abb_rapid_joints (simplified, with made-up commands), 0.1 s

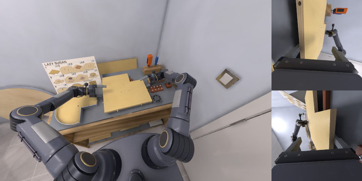R joints 30 69 12 49 34 89 -33, 591 -222 109, -3 95 -31, 1 -31 -95, 110. L joints 37 68 36 68 18 65 -25, 582 131 112, 3 -95 -32, 2 -32 95, 110. Torso joints 553. Base. Head -14 52. Camera 49 -19 740, 60 -15 -79, -24 -97 0
T_ROB_R: MoveAbsJ [30.3,68.8,12.3,49.0,34.1,89.4,-33.3], v10, fine, tool0;
T_ROB_R: g_MoveTo 110.0;
T_ROB_L: MoveAbsJ [36.6,67.8,36.3,68.1,17.8,65.0,-24.8], v10, fine, tool0;
T_ROB_L: g_MoveTo 110.0;
Set_torso [553.0];
Set_base [0.0,0.0,0.0];
Set_head [-13.9,51.9];

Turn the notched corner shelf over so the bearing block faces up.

T_ROB_R: MoveAbsJ [32.6,71.5,15.4,45.4,37.6,95.2,-32.5], v150, fine, tool0;
T_ROB_R: g_MoveTo 109.4;
T_ROB_L: MoveAbsJ [39.5,70.7,39.7,66.1,21.3,70.0,-26.9], v150, fine, tool0;
Set_torso [553.9];
Set_base [-0.1,0.1,0.0];
